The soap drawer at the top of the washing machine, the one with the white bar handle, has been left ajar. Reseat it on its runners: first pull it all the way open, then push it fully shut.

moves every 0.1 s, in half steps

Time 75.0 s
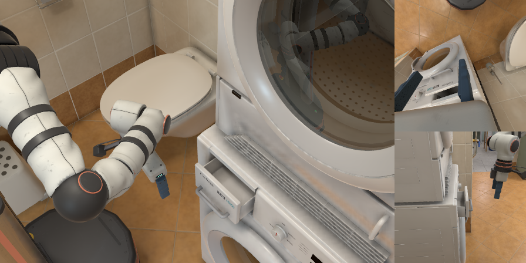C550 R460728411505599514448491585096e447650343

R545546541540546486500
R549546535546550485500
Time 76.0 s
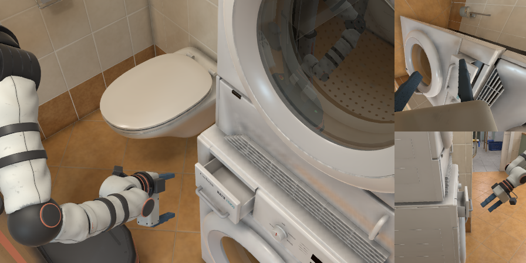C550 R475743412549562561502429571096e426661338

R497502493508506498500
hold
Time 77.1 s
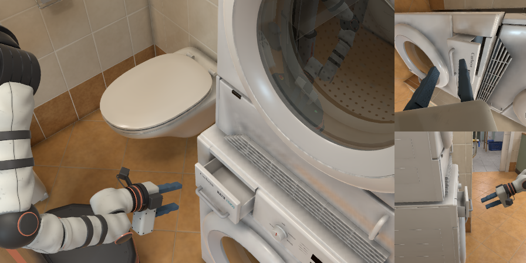C550 R482743403575545549520415549041e412670342

R544514482530556488500
R534514493523544492500
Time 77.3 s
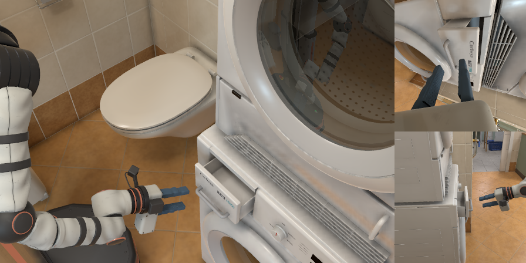C550 R487744401586536537524409534040e408677348

R523512498515532493500
R513506500509518496500
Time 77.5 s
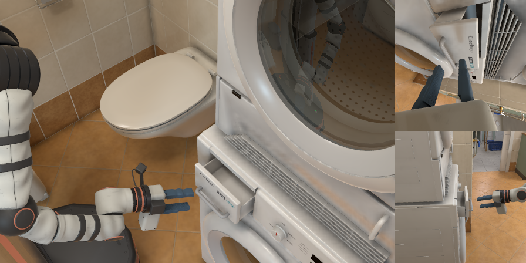C550 R490746401590532528525407525040e406681353

R505502502504510500500
hold
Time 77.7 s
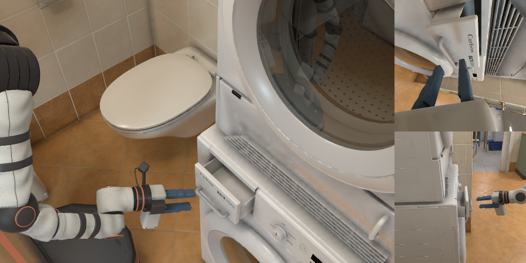C550 R490746400592531525526406522040e406682355

R501500502
hold
hold
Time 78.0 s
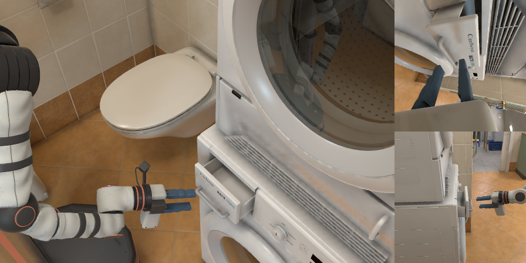C550 R490746400592532525527406522040e405683355

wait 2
R499500503
R500500504
hold
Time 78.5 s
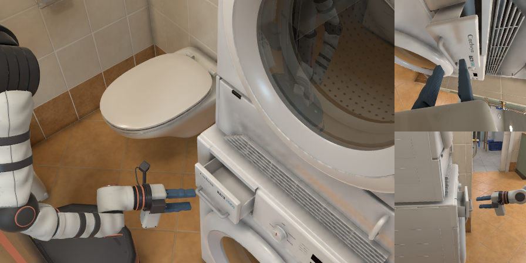C550 R490746401592532525527406522040e405683355

hold
R514512502
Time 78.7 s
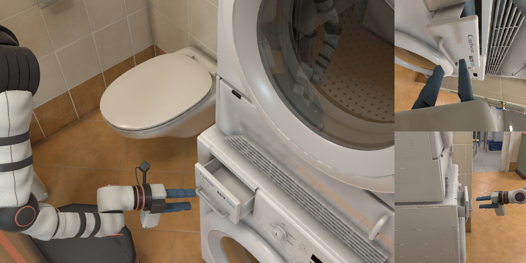C550 R491746401592532525527406522040e405683355

R531524501
R541532503
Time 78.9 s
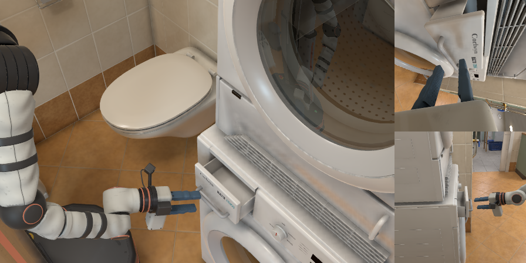C550 R495750401592531525526406522040e409684357

R542534505500500500500
R535532504
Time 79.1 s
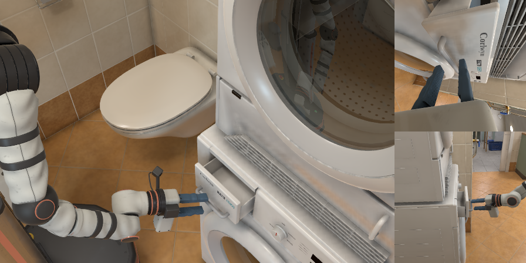C550 R500753401592530525525406522040e413686361

R528528503
R519520502
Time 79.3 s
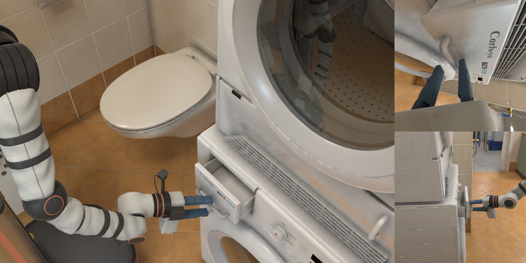C550 R502756401592530525525406522040e417688364

R510510502
R503504503
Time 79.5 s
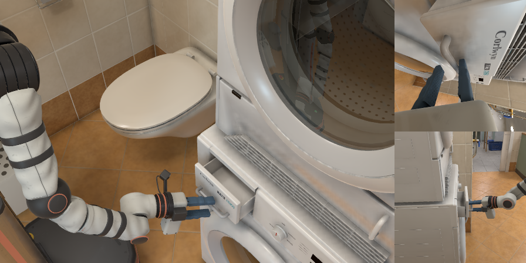C550 R503757401592531525526406522040e418688365

hold
hold
R499500503500500500460
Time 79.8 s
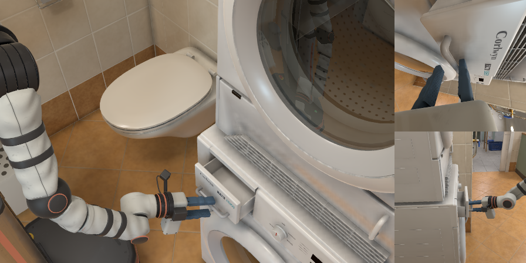C550 R503757401592531525526406522040e418688366

hold
hold
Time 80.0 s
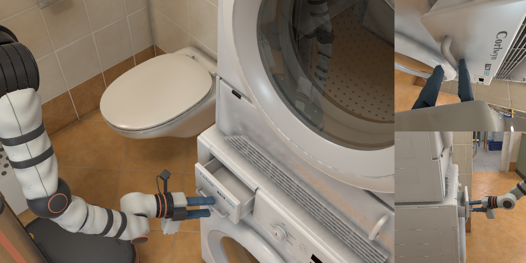C550 R503757402592531525526406522033e418688366

hold
hold
